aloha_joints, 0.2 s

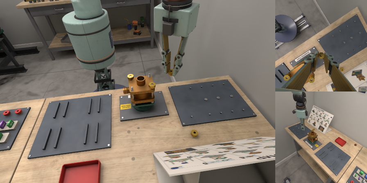R joints 57 38 114 1 27 -107, 411 -588 170, 2 -1 -100, 75 -67 2, 24. Torso joints 243. Camera 234 -1087 563, 4 70 -71, 99 -12 -7
[1.002, 0.655, 1.993, 0.024, 0.474, -1.865, 0.14, 0.243]

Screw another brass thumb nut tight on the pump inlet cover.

[1.060, 0.603, 2.035, 0.003, 0.500, -2.148, 0.09, 0.243]
